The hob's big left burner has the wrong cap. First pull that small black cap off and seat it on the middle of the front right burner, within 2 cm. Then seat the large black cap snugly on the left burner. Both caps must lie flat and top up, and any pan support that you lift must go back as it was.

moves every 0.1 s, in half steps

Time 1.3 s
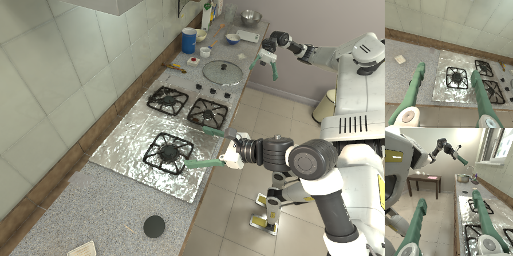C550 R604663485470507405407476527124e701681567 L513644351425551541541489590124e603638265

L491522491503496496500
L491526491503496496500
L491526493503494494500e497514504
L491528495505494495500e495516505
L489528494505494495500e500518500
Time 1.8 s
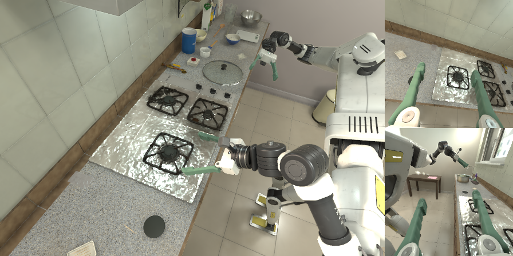C550 R604663485470507405407476527124e701681567 L511651349425553539537484592124e603642265

L491534495503496494500e497518504
L492536497503496494500e495520505
L490534501505494495500e493520507
L490538503505494493500e493522505
L492538503505496495500e495524507
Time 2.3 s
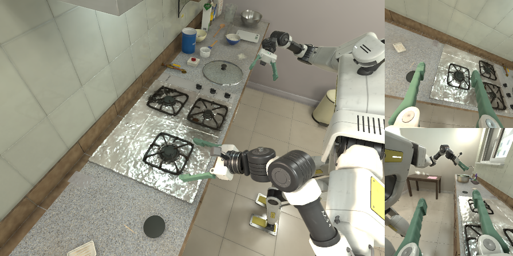C550 R604663485470507405407476527124e701681567 L508660349426556538531479593124e601648266

L493540507503496494500e495522503
L493540509503496492500e489520509
L492542513505498493500e488522513
L494542517505498493500e488524513
L493544519503498492500e486522512
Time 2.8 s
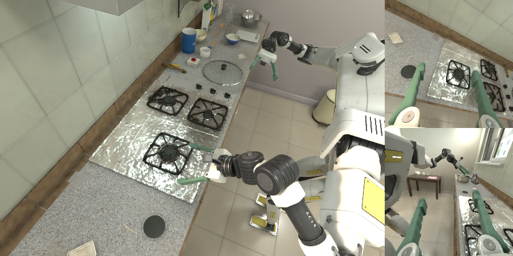C550 R604663485470507405407476527124e701681567 L506672352429560538527473593124e599654268

L493542521503498492500e484522514
L495544525503500494500e486522514
L496542528501500494500e482520516
L498542530501500492500e479520517
L497540534501500494500e479518519
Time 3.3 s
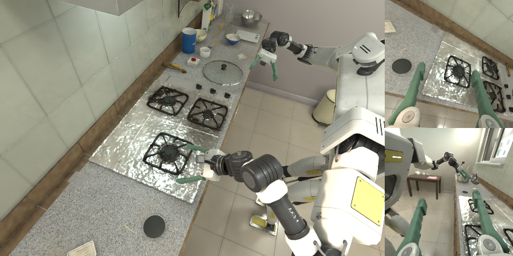C550 R604663485470507405407476527124e701681567 L505682358432563538524470592124e594659273

L499540536501502494500e479516519
L501540538501502494500e477516521
L501538538499502494500e475510521
L501534540499502496500e475508523
L501534540499504496500e477508523
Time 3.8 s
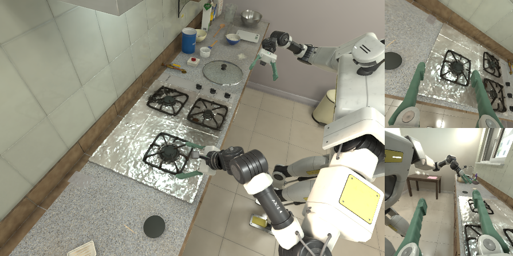C550 R604663485470507405407476527124e701681567 L504693369437567539524469592124e588663278

L503534541497504495500e475508523
L503530541496504497500e475504523
L503530539496504497500e477502521
L503528537494504497500e475500523
L503526537494504499500e474496525
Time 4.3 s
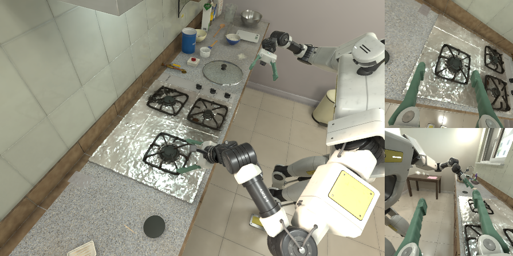C550 R604663485470507405407476527124e701681567 L505702380440570538527472592124e581664285

L503524535494504499500e474494525
L504522533494504499500e477494523
L504520529494504499500e477492523
L502518527492504501500e477490521
L503518525492504501500e477486521
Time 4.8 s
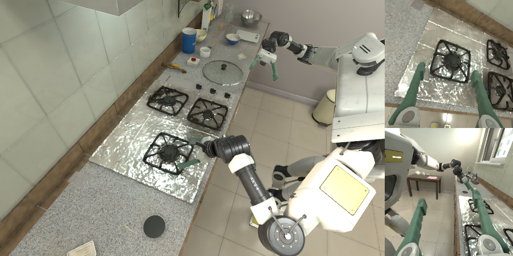C550 R604663485470507405407476527124e701681567 L506708388442573536530478593124e574662292

L501516522492504501500e479486519
L499516520492504501500e481488520
L500512518492504503500e481486518
L500512514494502503500e484486516
L498512512494502503500e486488516
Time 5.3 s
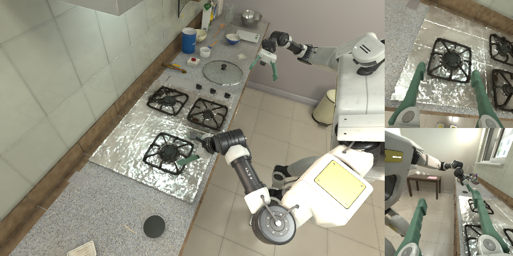C550 R604663485470507405407476527124e701681567 L506712393441574533533485593124e569658297

L497508510492502503500e484484516
L497508508492502503500e486486516
L497508506494502503500e490490513
L497506506494502503500e488484511
L497504504494502503500
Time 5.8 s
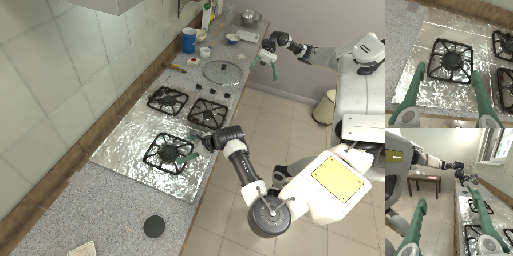C550 R604663485470507405407476527124e701681567 L505714396439574528535493593124e565654301

L498502502494502501500e490488511
L496504501494502501500e493488509
L496502501495500503500e493490507
L498502502e495492507
L498502500498500502500e497496506
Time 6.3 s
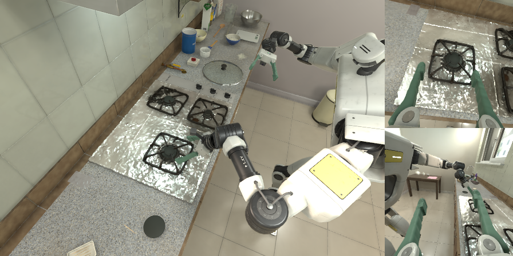C550 R604663485470507405407476527124e701681567 L504715396438574526536498593124e563652303

L496500499496500501500e495496505
Le495494503
hold
hold
hold
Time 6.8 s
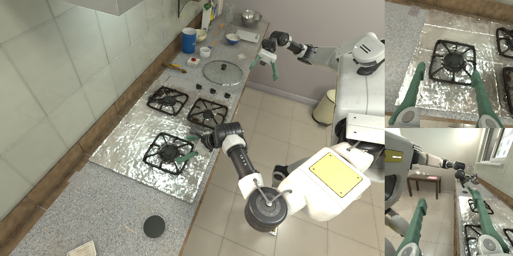C550 R604663485470507405407476527124e701681567 L504715396438574524536500593124e563651304

L497510506500500500460
L496524516500502500460
L492544527500502500460
L489556537500500500460
L491554535500500500460
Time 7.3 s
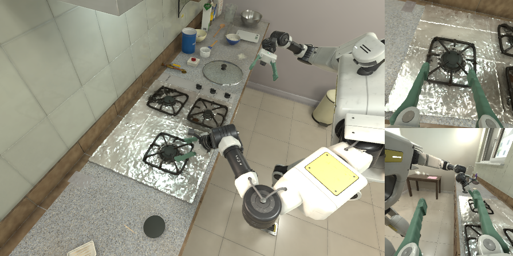C550 R604663485470507405407476527124e701681567 L502722400438575525537500593104e561656309

L492542527500500502460
L496526516500500502460
L499512508500500500460
L500504502500500500472
hold
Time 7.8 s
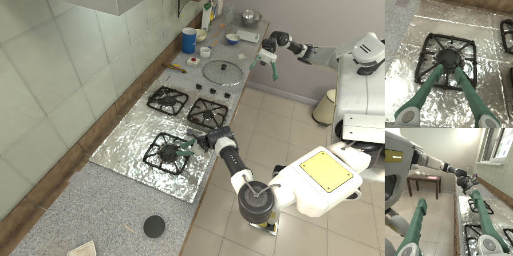C550 R604663485470507405407476527124e701681567 L501730405438574524537501593026e560659313

hold
hold
L502500500
hold
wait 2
L498510500
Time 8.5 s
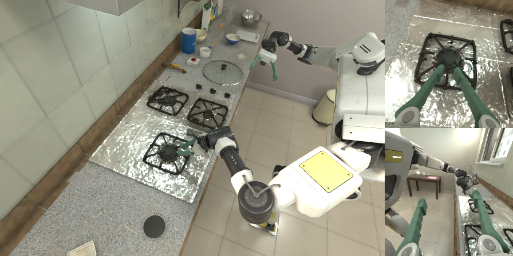C550 R604663485470507405407476527124e701681567 L501730405438574524537501593026e560660312

L498522500
L500534500
L498538500
L498534498
L500522500
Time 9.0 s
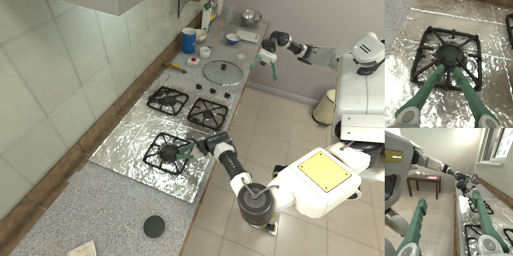C550 R604663485470507405407476527124e701681567 L501738405438574524537501593026e562663312

hold
hold
L500500498
L500502498500500500474
hold
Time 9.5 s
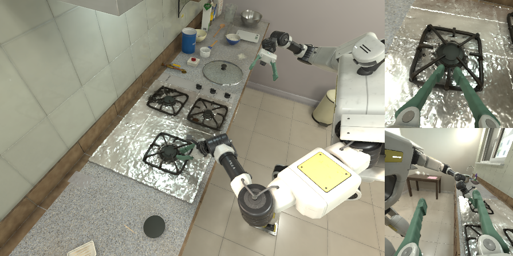C550 R604663485470507405407476527124e701681567 L501740405438574524537501593026e562664312

hold
L500498502
hold
hold
hold
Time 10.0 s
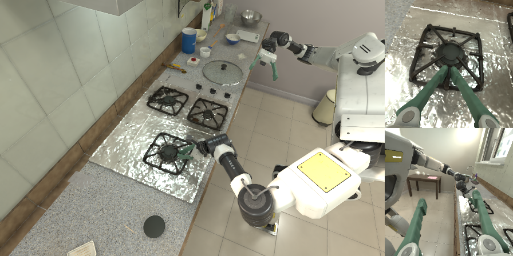C550 R604663485470507405407476527124e701681567 L501740405438574524537501593007e562664312

hold
hold
hold
hold
L492488503
L481478507
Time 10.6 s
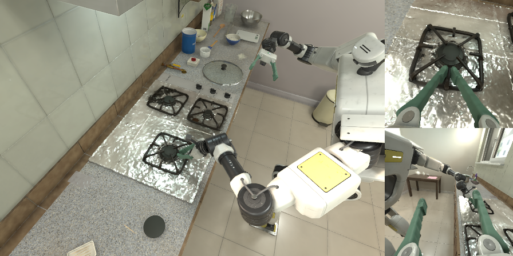C550 R604663485470507405407476527124e701681567 L500739405438575524537501593007e562664313

L464466515e486480516
L455460520502500502500
L438466526
L425480532
L415490535
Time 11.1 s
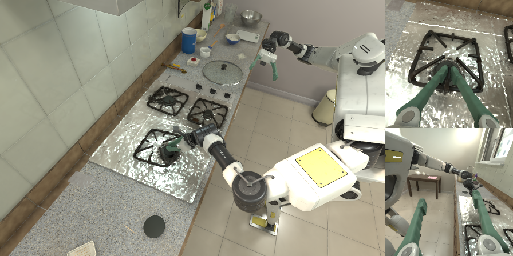C550 R604663485470507405407476527124e701681567 L484733412439575524537500593007e557660321

L412494537501500504500
L412494537
L417496535
L428498529
L444506523
